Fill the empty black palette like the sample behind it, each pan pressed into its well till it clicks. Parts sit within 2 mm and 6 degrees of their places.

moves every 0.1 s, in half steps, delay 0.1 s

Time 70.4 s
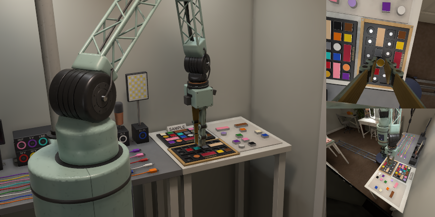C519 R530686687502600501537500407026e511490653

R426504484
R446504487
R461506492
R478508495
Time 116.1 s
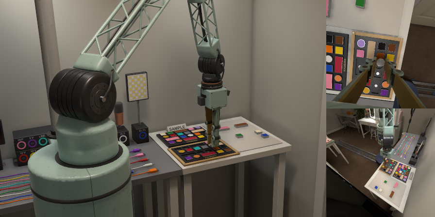C519 R546686686501600500537500407026e519493649

R485506496
R494504498
hold
R500500500
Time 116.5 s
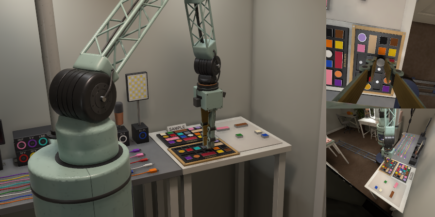C519 R542688685500600500537500407026e518493650

hold
hold
R500510500
R500520500
R500520500
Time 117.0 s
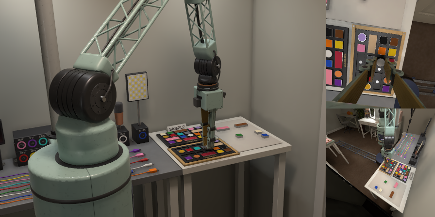C519 R542688685500600500537500407026e518493650

R500512500500500500510
R500504500500500500506
hold
hold
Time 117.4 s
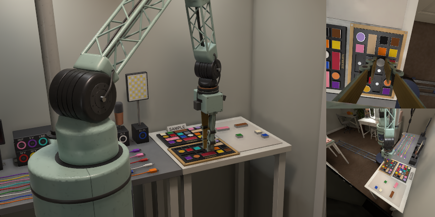C519 R542691685500600500537500407027e519496652

hold
R500498500
R500494500500500500484
hold
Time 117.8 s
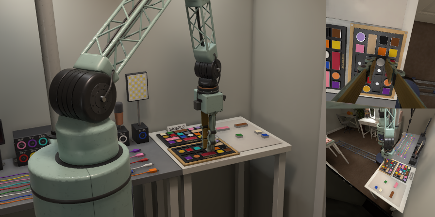C519 R542691685500600500537500407032e519495652

hold
R500500500
R500500500
R500506500
R500514500
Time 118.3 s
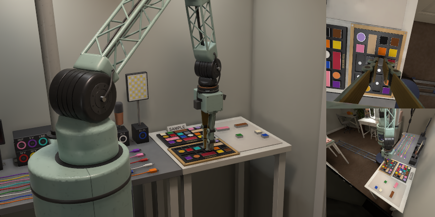C519 R542690685500600500537500407016e519495651

R500522500
R500528500
R500530500
R500530500500500500500
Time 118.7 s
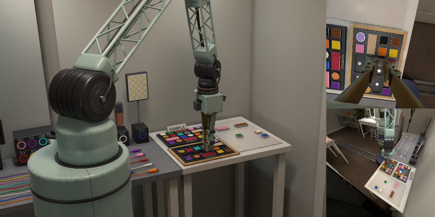C519 R542692685500600500537500407017e520496652

hold
hold
R500512500
R500494500
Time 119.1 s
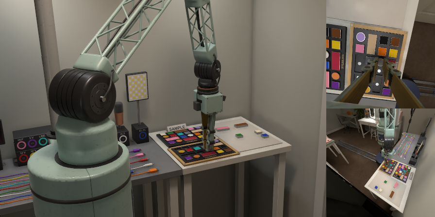C519 R542692685500600500537500407017e519496652

R500480500
R502470501500500500524
R507476511
R515484522
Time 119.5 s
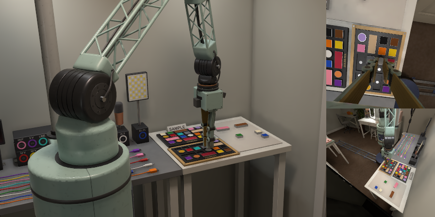C519 R542687685500600500537500407017e518493650

R526492538500502500500
R535498556
R543502571
R550502578
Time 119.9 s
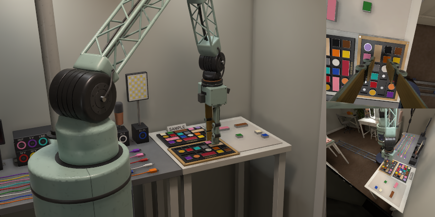C519 R548686695500600499536500407040e519495651

R553500584
R555500585
R553502584
R553502584
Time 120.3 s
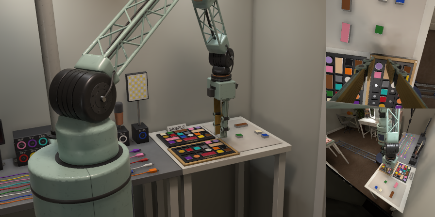C519 R560686712499600498536499407040e522504657

R552502585
R553502584
R555502585
R555502585
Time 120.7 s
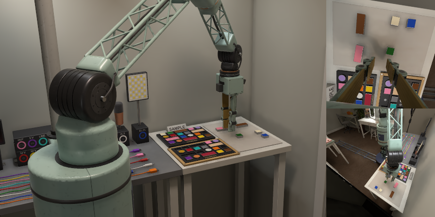C519 R572686730499600498536499407040e525516662

R552502585505502497500
R552502582
R548504574
R541508564
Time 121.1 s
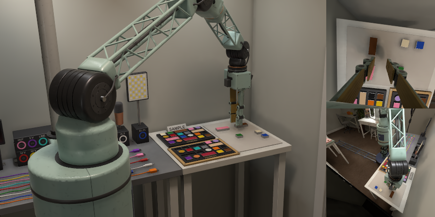C519 R583686748499600498535499406040e529532668

R528508548
R521508535
R514510521
R508510512
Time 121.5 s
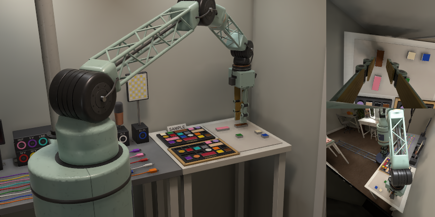C519 R589687757499600499535499406040e531546672

R503506505
hold
hold
hold
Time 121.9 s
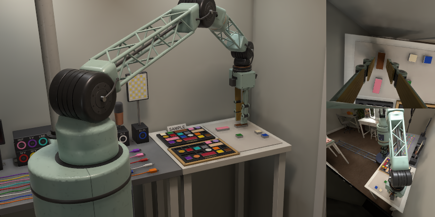C519 R590688758500600500535500406040e531548672

R500514500
R500526500
R500526500
R500512500
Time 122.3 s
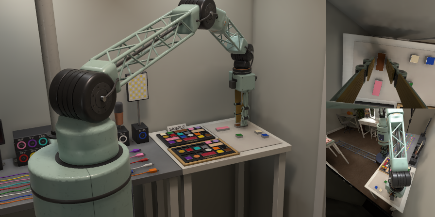C519 R590692758500600500535500406040e531549673

R500502500500500500500
R500502500500500500478
hold
hold
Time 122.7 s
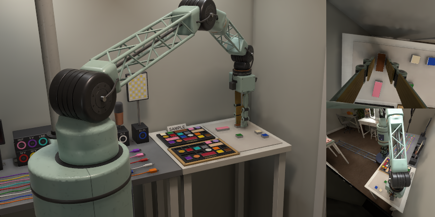C519 R590692758500600500535500406040e532551673

hold
hold
hold
R500498500
R500488500
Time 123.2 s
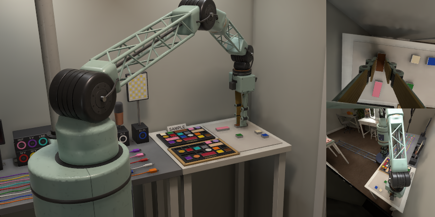C519 R590692758500600500535500406027e532550673

R498476499
R489472491
R478474480
R465482464
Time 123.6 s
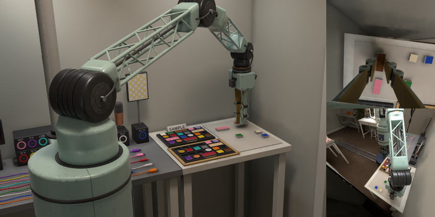C519 R589689758500600501535500406027e531546672

R450490450
R438496437
R428496430
R425498424
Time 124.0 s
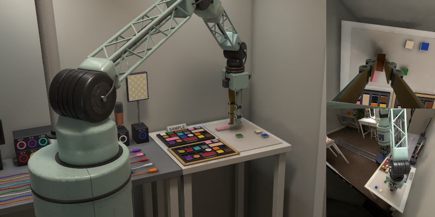C519 R579686748501600502535501406027e526529668

R423500423495498503500
R426500423
R425498424
R425498424
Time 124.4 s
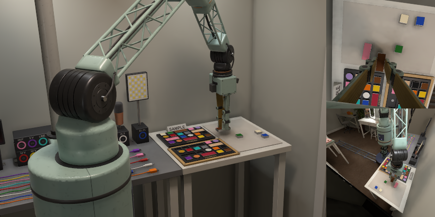C519 R562686731502600502536501407027e520513664

R425500424
R426500426
R428500427
R434502435
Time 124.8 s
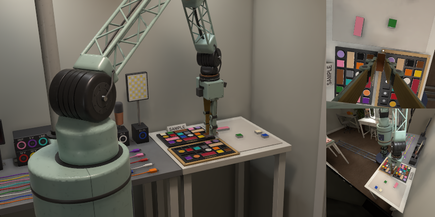C519 R546686715502600502536501407027e513501660

R444504445
R460506460495498503500
R473506470
R484508482
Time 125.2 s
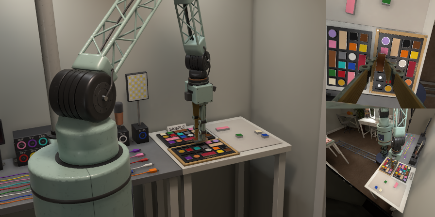C519 R534686703501600501536501407027e508495658

R490506490
hold
hold
hold
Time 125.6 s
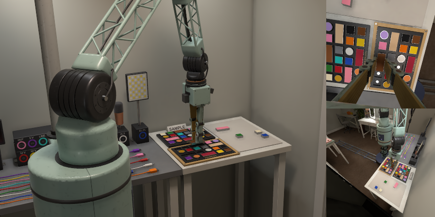C519 R531688700500600500537500407027e508495659

R500510500
R500520500
R500520500
R500510500501500498510
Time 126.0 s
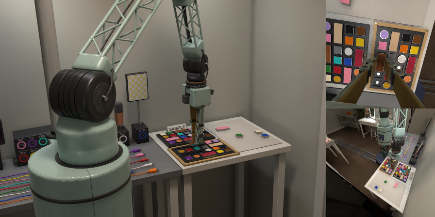C519 R531690700500600499537500407027e508497660

R500504500501500498505
hold
hold
R500500500
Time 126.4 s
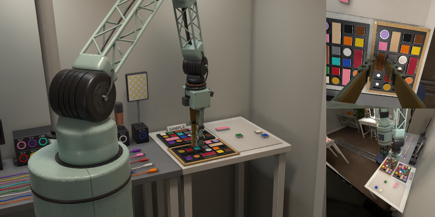C519 R531691700500600500537500407032e508498660

R500496500
R500494500500500500484
hold
R500498500
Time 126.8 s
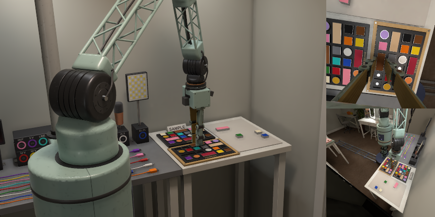C519 R531690700500600500537500407023e508497660

hold
R500500500
R500506500
R500514500
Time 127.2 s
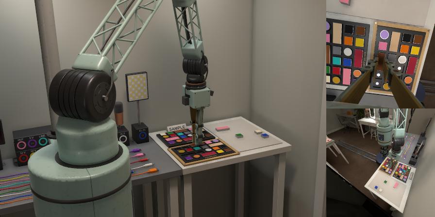C519 R531690700500600500537500407016e508497660

R500522500
R500530500
R500532500
R500532500
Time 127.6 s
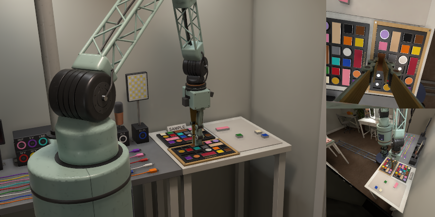C519 R531692700500600500537500407016e509498661

R500532500500500500500
hold
hold
R500512500
